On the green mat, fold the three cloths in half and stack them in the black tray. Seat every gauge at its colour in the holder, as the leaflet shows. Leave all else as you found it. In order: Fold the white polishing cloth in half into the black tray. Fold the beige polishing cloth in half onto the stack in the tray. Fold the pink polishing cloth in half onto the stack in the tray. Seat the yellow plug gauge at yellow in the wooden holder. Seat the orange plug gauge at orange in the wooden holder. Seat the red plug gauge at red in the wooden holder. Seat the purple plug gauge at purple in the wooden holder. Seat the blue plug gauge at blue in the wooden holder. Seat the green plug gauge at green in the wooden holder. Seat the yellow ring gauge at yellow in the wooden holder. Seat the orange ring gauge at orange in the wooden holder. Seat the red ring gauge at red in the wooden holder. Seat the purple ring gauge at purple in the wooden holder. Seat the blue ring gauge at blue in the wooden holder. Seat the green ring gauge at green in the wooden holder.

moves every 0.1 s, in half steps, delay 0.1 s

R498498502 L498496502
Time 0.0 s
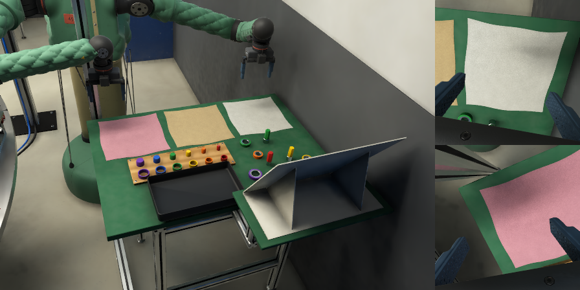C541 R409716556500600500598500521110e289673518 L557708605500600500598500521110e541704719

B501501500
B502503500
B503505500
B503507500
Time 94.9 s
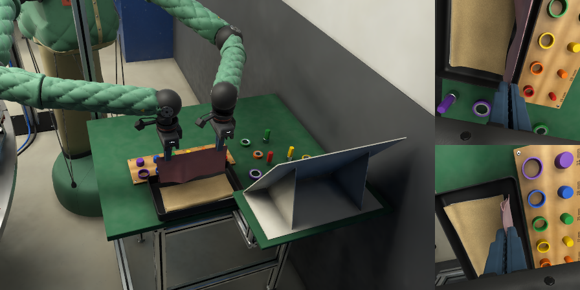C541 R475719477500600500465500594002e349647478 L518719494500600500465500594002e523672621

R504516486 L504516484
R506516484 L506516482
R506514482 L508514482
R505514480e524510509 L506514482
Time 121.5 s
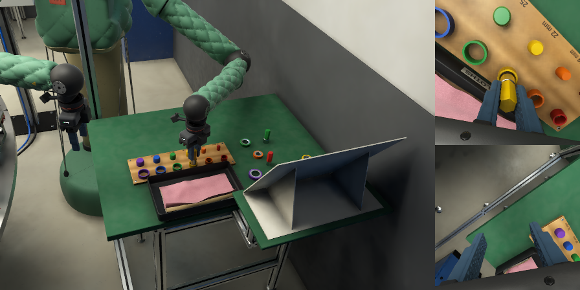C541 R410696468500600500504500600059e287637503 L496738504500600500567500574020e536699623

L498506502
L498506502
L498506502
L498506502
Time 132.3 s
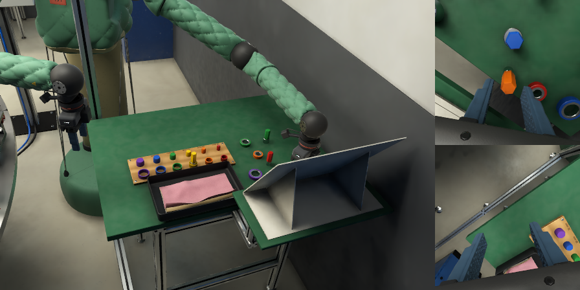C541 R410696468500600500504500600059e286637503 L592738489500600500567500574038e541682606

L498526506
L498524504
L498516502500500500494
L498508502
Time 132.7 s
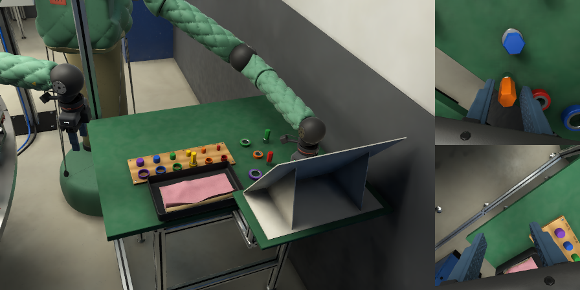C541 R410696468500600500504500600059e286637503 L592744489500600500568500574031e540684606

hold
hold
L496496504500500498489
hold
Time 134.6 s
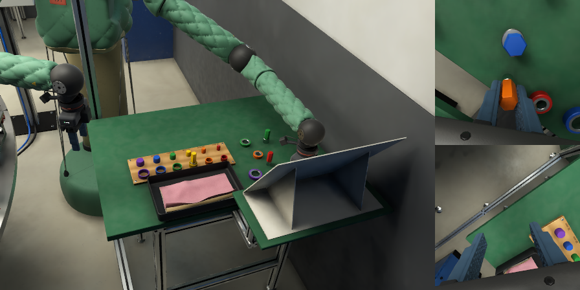C541 R410696468500600500504500600059e286637503 L592743489500600500568500574020e540684606

L498456504
L498444504e501482480
L498434504
L494434504
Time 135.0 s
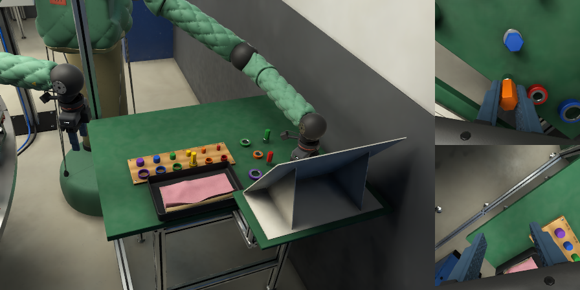C541 R410696468501600500504500600059e286637503 L592733489501600500568499574020e542680607

L486440504
L470450509
L452462513
L431476520
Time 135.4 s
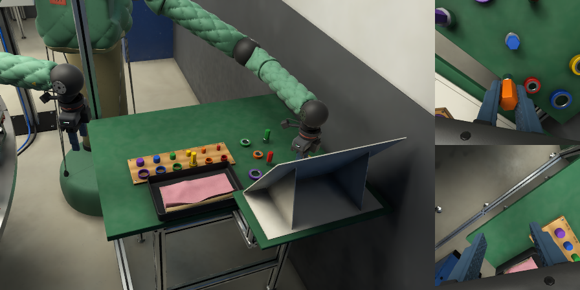C541 R410696468500600500504500600059e286637503 L588725490501600500568500574020e544678611

L415486524
L405492527
L399494527
L399496527e499514522
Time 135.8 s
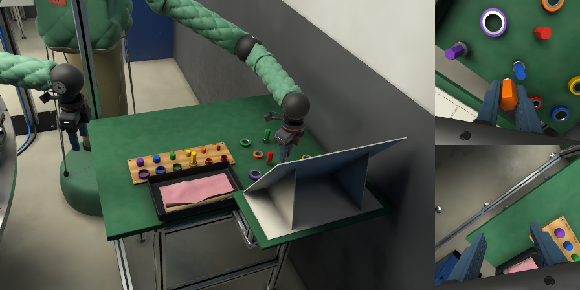C541 R410696468501600500504500600059e286637503 L571722494501600500568499574020e546679620

L401498527e498512518
L397498527
L399498525
L401496525
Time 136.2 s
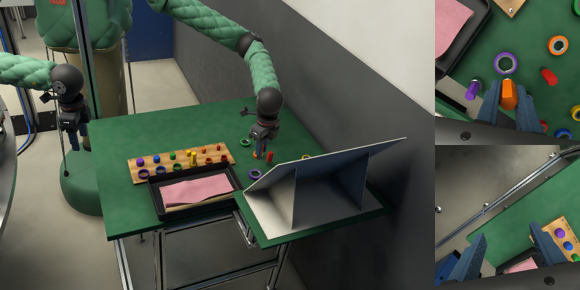C541 R409696468501600500504500600059e287637503 L550722499501600500568499574020e547679627

L397496527
L399496527
L399498527
L405502525
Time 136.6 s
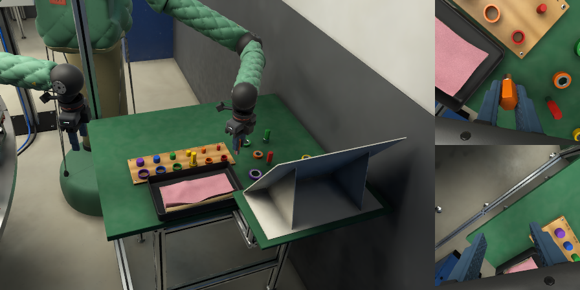C541 R410696468500600500504500600059e287637503 L530722504501600500568499574020e546682630

L415506522
L432512518
L446518515
L466526511
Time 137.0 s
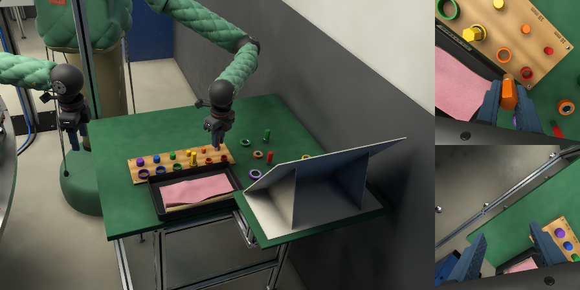C541 R410696468501600500504500600059e287637503 L514725508501600500568500574020e544686630

L478530507
L488528504
L494522502
L498514502
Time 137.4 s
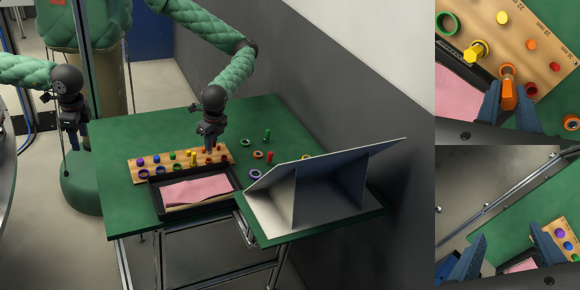C541 R410696468500600500504500600059e287637503 L511731509500600500568500574020e543689631

L498508502
hold
hold
hold
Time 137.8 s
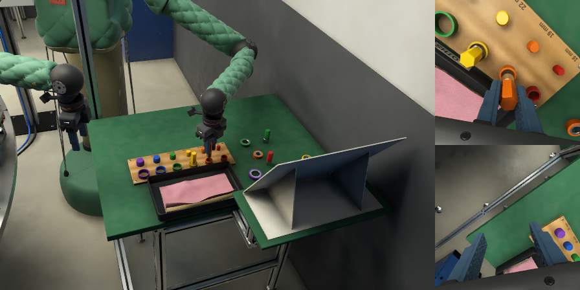C541 R410696468500600500504500600059e287637503 L510733509500600500568500574020e543689631

L500496502
L500500502
L500502502
L498506502
L500506502
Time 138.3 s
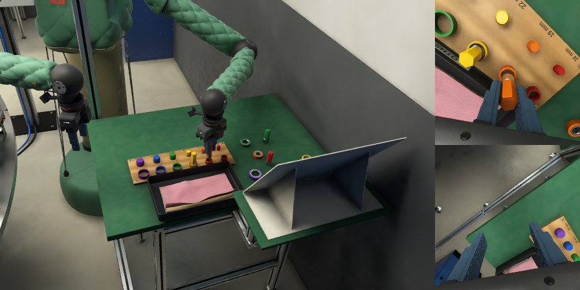C541 R410696468500600500504500600059e287637503 L511734509500600500568500574020e543690631

L500506502
L500506502
L498506502
L498506502
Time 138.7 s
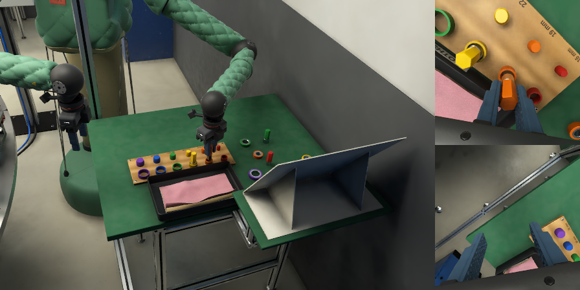C541 R410696468500600500504500600059e287637503 L511736509500600500568500574020e542690631

L498506502
L498506502
L498506502
L498506502
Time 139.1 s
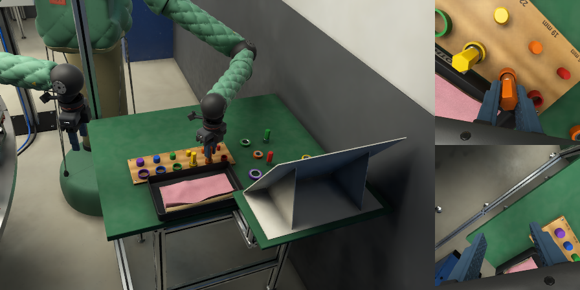C541 R410696468500600500504500600059e287637503 L511738509500600500568500574020e542691632

L498506502
L498506502
L498506502
L498506502
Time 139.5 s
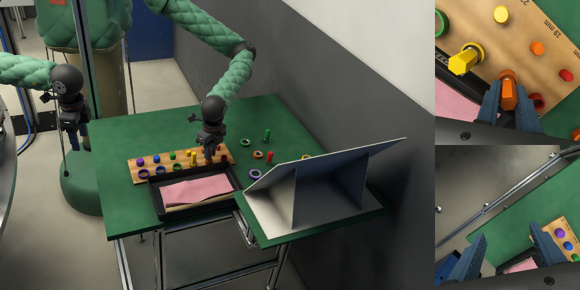C541 R410696468500600500504500600059e287637503 L511741509500600500568500574020e542692632

L498506502
L498506502
L498496502
hold
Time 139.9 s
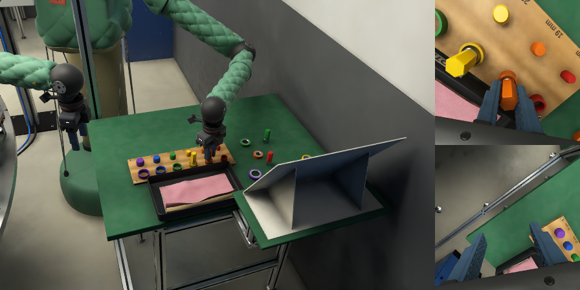C541 R409696468501600500504500600059e287637503 L511741509500600500568500574020e541692632

hold
hold
hold
hold
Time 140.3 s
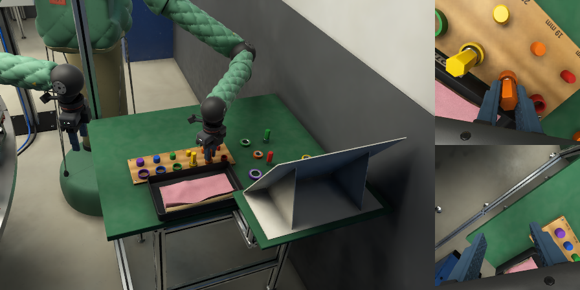C541 R410696468500600500504500600059e287637503 L511741509500600500568500574020e541692632

hold
hold
L498496502500500500514
hold
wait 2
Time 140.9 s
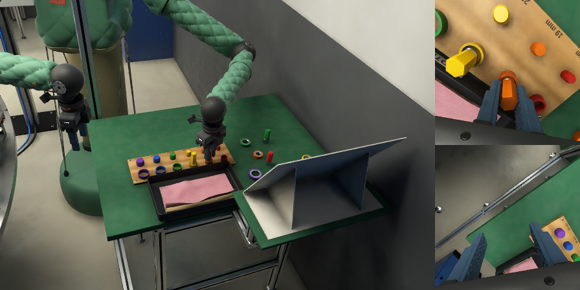C541 R410696468500600500504500600059e287637503 L511741509500600500568500574033e541692632

L498496502498500500504
L500494502
L500492502
L498482502
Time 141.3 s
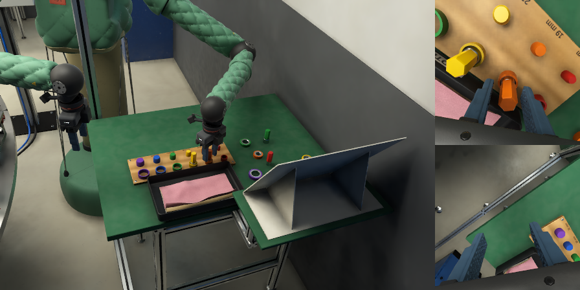C541 R410696468500600500504500600059e287637503 L511741509500600499568500574038e542692632

L498470502
L498458502
L498452502
L498456502
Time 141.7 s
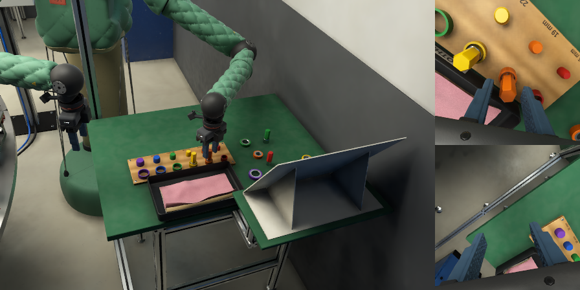C541 R410696468500600500504500600059e287637503 L511734509500600499568500574038e543690631

L500466502
L500480502
hold
hold
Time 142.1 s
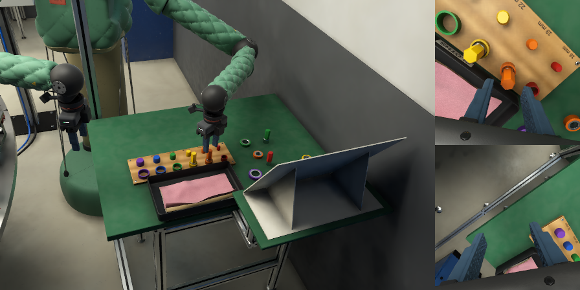C541 R410696468500600500504500600059e287637503 L511730509500600499568500574038e543688631

hold
L506496504
L516496506
L536494507
L552496507
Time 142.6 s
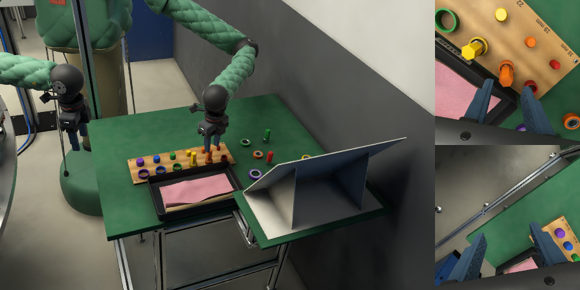C541 R410696468501600500504500600059e287637503 L515730509500600499568500574038e544686632

L570494508500498500500
L586494510502498500500
L594494511
L598494511
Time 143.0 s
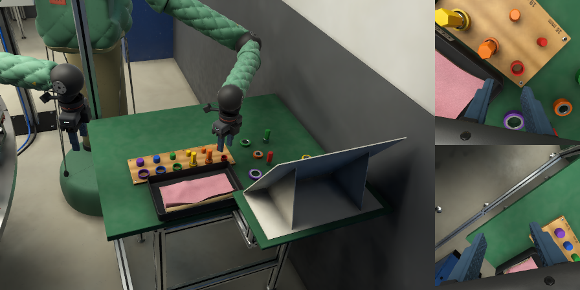C541 R410696468500600500504500600059e287637503 L529730510500600500567500574038e548680636

L598494511
L596494511
L588498510
L582500510
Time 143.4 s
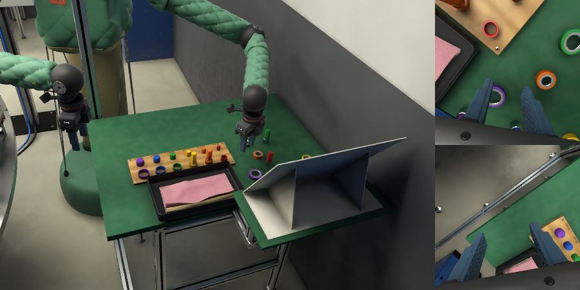C541 R410696468500600500504500600059e287637503 L549729512500600501567500574038e550674639

L572504510
L560508508
L546512507
L534510507
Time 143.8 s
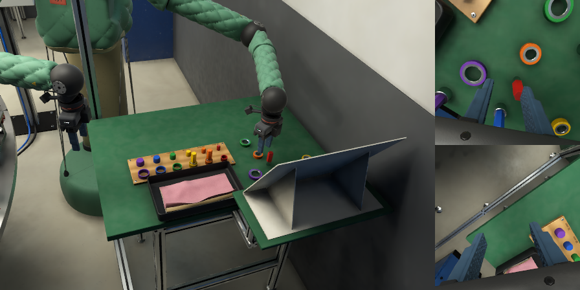C541 R410696468500600500504500600059e287637503 L565732513500600501567500574038e551673639

L520506505
L512502504
hold
hold
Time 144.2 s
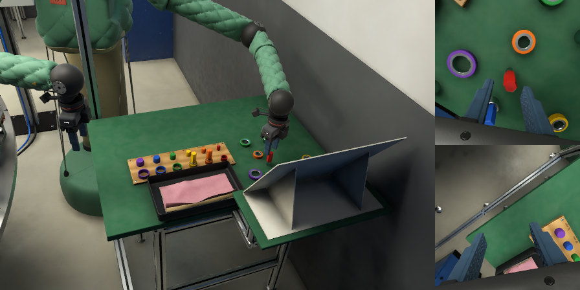C541 R410696468500600500504500600059e287637503 L568733513500600501567500574038e551673639

hold
L500500504
L500504506
L500512506
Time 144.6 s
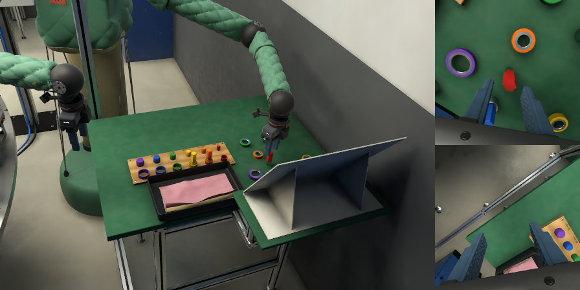C541 R410696468500600500504500600059e287637503 L568734513500600500567500574038e551673639

L502518506
L502526506
L500526506500500500497
L498526504
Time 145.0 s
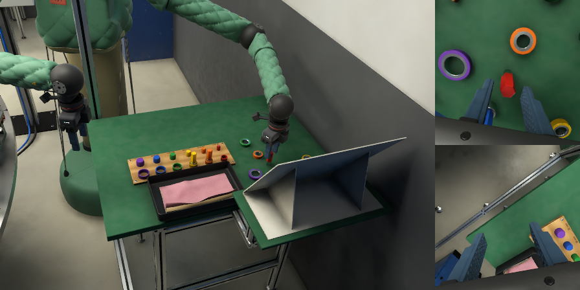C541 R410696468500600500504500600059e287637503 L569740514500600501567500574037e550675639

L498524502
L498518502498500500495
L498510504
hold
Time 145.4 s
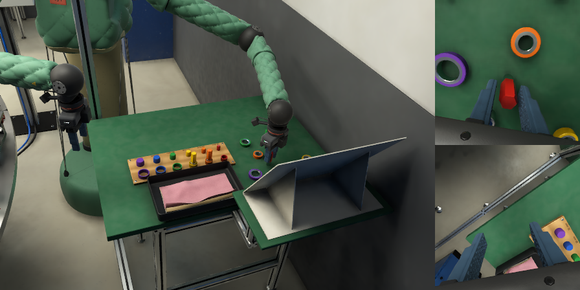C541 R410696468500600500504500600059e287637503 L569744514500600500567500574030e549677639

hold
L498496502500500498490
hold
L498496502500500500497
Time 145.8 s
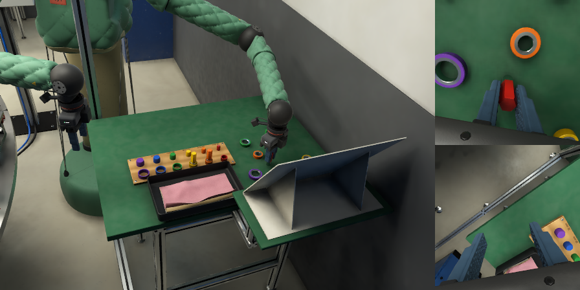C541 R409696468500600500504500600059e287637503 L569744514500600500567500574021e549678639

hold
L500496504500500500490
L498496504500500500490
L498496504500500500490
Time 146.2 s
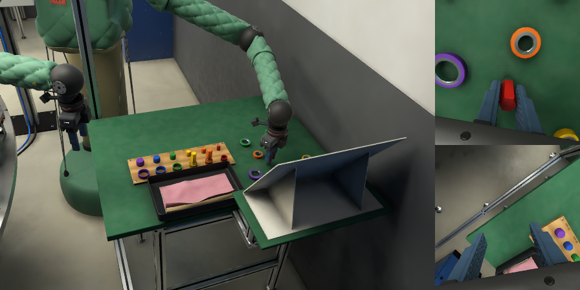C541 R410696468500600500504500600059e287637503 L569744514500600500567500574020e549678639

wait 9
L498490504
L498482504
L500468504
L498458504
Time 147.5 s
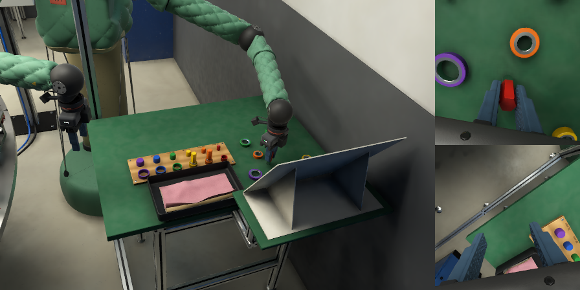C541 R410696468500600500504500600059e287637503 L569742514500600500567500574020e549676640

L498444504
L498436504
L498432502
L490438504
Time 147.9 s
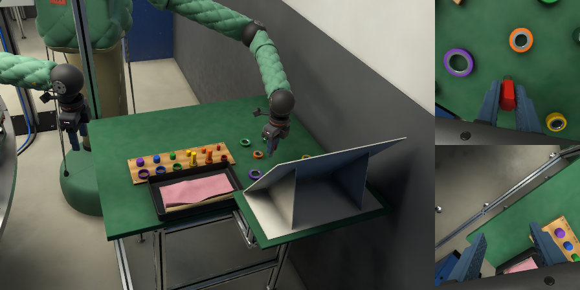C541 R409696468500600500504500600059e286637503 L568729514500600500567500574020e551671640

L476444503
L458456505
L434470504
L418484504
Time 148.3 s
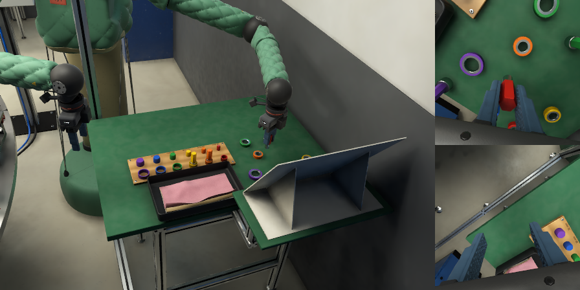C541 R410696468500600500504500600059e287637503 L559722514500600500567500574020e553668641

L406492505
L402494505
L400496503
L406498503
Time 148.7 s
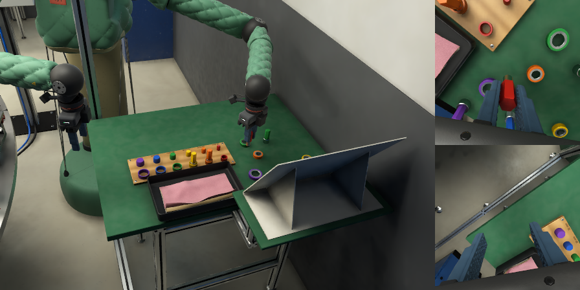C541 R409696468500600500504500600059e287637503 L541721514500600500567500574020e551671641

L418504502
L432510504
L452518503
L470522503
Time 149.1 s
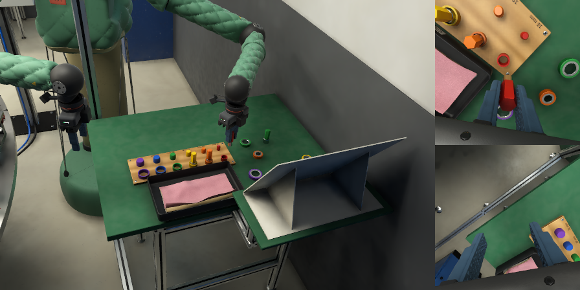C541 R410696468500600500504500600059e287637503 L527724514500600500567500574020e550676639

L482528502
L490532504
L494528504
L498522504
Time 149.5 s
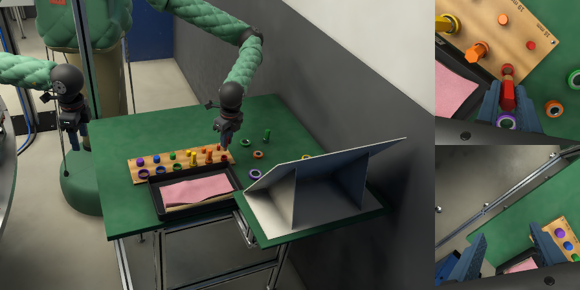C541 R410696468500600500504500600059e287637503 L525731515500600500567500574020e548679639

L498514502
L498506502
L498500502
hold
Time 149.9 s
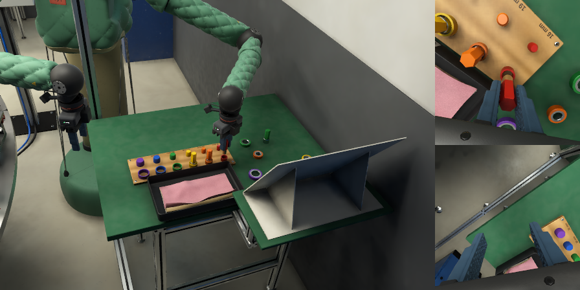C541 R410696468500600500504500600059e287637503 L525733515500600500567500574020e548680639

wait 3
L498498502
L500502502
L500506502
L500506502
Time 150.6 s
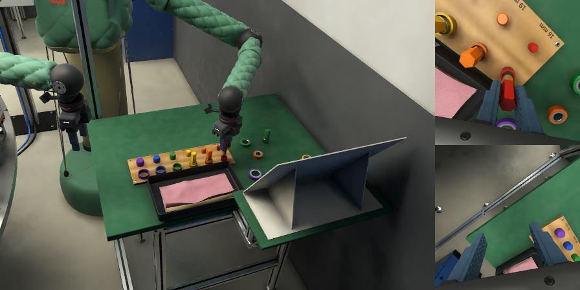C541 R410696468500600500504500600059e287637503 L525734514500600500567500574020e547681639

L500508502
L500506502
L500506504
L498506504
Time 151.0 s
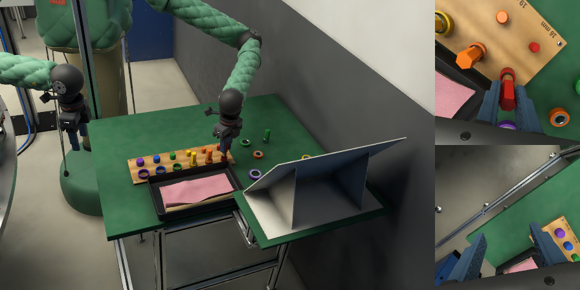C541 R410696468500600500504500600059e287637503 L525736514500600500567500574020e547682639

L498506502
L498506502
L500506502
L500506502
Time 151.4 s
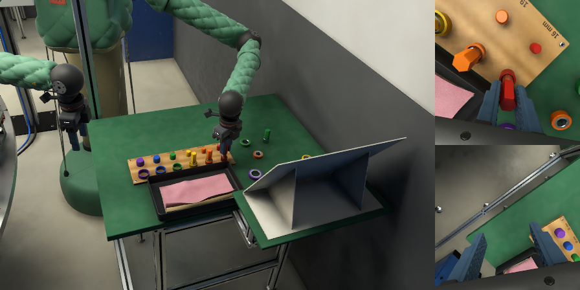C541 R410696468500600500504500600059e287637503 L525739514500600500567500574020e547683640

L498506502
L498506502
L498506502
L498504502
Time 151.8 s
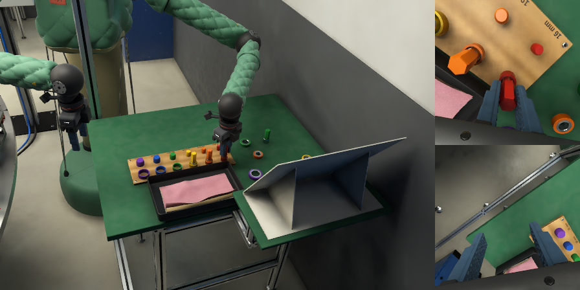C541 R410696468500600500504500600059e287637503 L525741514500600500567500574020e546684640

L498504504
L498506504
L498508504
L498496502
